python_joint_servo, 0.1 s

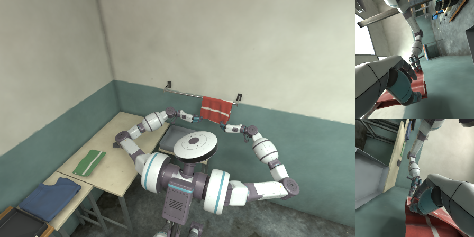R joints 96 57 -50 107 142 -43 -130, 764 -108 1065, 71 67 -23, -64 74 21, 0, tips 21 47 155, 30 69 156, 5 64 156. L joints 102 58 -55 107 143 -39 -130, 773 105 1078, 73 -64 -23, 61 77 -19, 40, tips 22 -28 153, 30 -88 155, 6 -88 155. Torso joints 291. Base. Camera -597 -202 2093, 76 28 -59, 35 -94 1
right.servo_j([1.679, 1.001, -0.864, 1.868, 2.476, -0.746, -2.262])
right.gripper.move(0.000)
right.move_thumb(0.021, 0.047, 0.155)
right.move_index(0.030, 0.069, 0.156)
right.move_middle(0.005, 0.064, 0.156)
left.servo_j([1.778, 1.020, -0.968, 1.869, 2.500, -0.686, -2.268])
left.gripper.move(0.040)
left.move_thumb(0.022, -0.028, 0.153)
left.move_index(0.030, -0.088, 0.155)
left.move_middle(0.006, -0.088, 0.155)
torso.move(0.291)
base.move(0.000, 0.000, 0.000)

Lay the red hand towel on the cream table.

right.servo_j([1.670, 1.024, -0.858, 1.902, 2.484, -0.733, -2.258])
right.move_thumb(0.021, 0.051, 0.154)
right.move_index(0.030, 0.063, 0.155)
right.move_middle(0.006, 0.060, 0.154)
left.servo_j([1.780, 1.020, -0.968, 1.869, 2.499, -0.686, -2.267])
left.move_thumb(0.022, -0.027, 0.153)
left.move_index(0.030, -0.088, 0.154)
left.move_middle(0.006, -0.089, 0.154)
